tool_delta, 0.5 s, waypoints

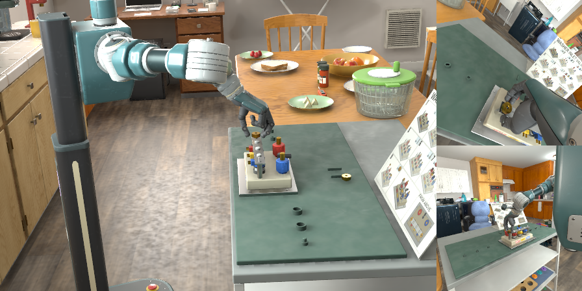R 78 629 1703, -1 100 0, 100 1 -6, 31, tips 15 23 124, 23 70 125, 6 70 125, -10 41 63, -22 39 57. Base. Camera 1548, -2 36 93, 100 5 0

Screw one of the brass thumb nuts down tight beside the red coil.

R500499499499500399499t500501500i500500500m500500500r500499503l500500502 B500500500
